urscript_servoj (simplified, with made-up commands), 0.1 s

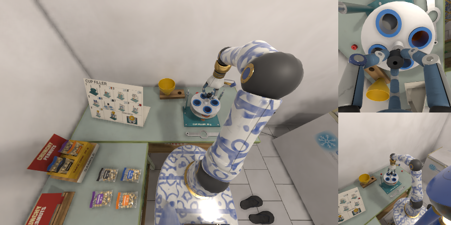R joints 23 22 13 97 -5 62 -137, 508 -100 234, 0 1 -100, -62 78 0, 26, tips 0 -19 146, 18 10 146, -19 11 146. Torso joints 589. Base. Camera 12 152 757, 57 0 -82, 1 -100 0
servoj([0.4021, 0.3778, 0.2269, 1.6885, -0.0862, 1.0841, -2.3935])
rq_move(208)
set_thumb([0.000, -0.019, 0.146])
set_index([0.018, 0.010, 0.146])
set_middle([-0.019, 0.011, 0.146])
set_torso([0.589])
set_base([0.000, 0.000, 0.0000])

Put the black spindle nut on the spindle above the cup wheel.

servoj([0.4207, 0.3618, 0.2454, 1.7212, -0.0903, 1.0692, -2.4862])
rq_move(235)
set_thumb([0.000, -0.008, 0.141])
set_index([0.002, 0.003, 0.138])
set_middle([-0.003, 0.003, 0.137])
set_base([0.000, 0.000, -0.0001])
